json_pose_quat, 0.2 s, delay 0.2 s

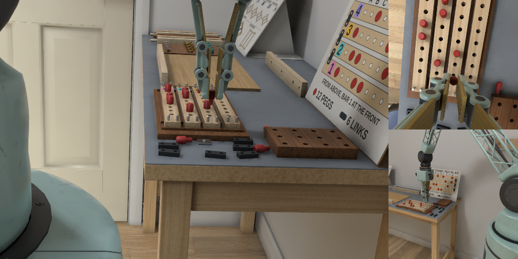R 691 -295 85, 0 0 -100, -1 -100 0, 12. Camera -285 -147 327, 94 -12 -32, -10 -99 6
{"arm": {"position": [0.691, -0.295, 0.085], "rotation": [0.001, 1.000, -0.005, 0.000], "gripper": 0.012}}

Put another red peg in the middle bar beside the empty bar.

{"arm": {"position": [0.691, -0.295, 0.069], "rotation": [0.001, 1.000, -0.005, -0.001], "gripper": 0.001}}
